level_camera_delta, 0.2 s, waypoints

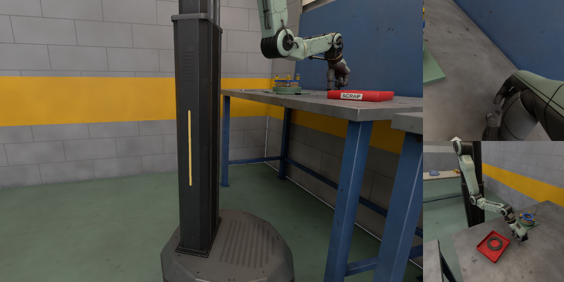R 623 61 1222, 3 100 2, 79 -4 61, 14, tips 22 33 129, 23 80 131, 8 53 90, -13 48 79. Base. Camera 942, 0 26 97, 100 -1 0

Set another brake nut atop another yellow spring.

R504506492500496500501t500500500i500500500m500500500r500500500 B500500500
